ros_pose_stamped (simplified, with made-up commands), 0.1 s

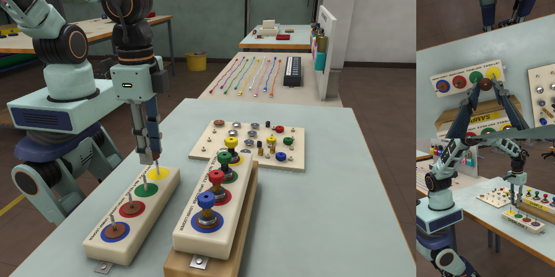R 390 -233 978, 1 1 -100, -2 100 1, 35. Base. Camera 661 -720 1277, -26 85 -46, 96 27 -3
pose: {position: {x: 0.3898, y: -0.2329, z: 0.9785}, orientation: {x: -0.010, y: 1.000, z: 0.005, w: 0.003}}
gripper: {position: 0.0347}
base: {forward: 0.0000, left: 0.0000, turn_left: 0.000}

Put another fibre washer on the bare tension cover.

pose: {position: {x: 0.3860, y: -0.2608, z: 0.9686}, orientation: {x: -0.003, y: 1.000, z: 0.000, w: 0.003}}
gripper: {position: 0.0300}
